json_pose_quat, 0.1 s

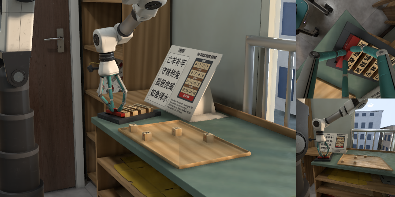R 428 103 825, 11 0 -99, 99 12 11, 21, tips 0 -4 199, 19 10 199, -22 11 199. Base. Camera -399 -1488 1267, 52 83 -22, 85 -53 0
{"arm": {"position": [0.428, 0.103, 0.825], "rotation": [0.044, 0.664, 0.746, 0.037], "gripper": 0.021, "thumb": [0.000, -0.004, 0.199], "index": [0.019, 0.010, 0.199], "middle": [-0.022, 0.011, 0.199]}, "base": [0.000, 0.000, 0.000]}

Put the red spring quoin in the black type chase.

{"arm": {"position": [0.426, 0.103, 0.826], "rotation": [0.035, 0.664, 0.746, 0.031], "gripper": 0.006, "thumb": [0.000, -0.003, 0.198], "index": [0.012, 0.009, 0.198], "middle": [-0.015, 0.011, 0.198]}}
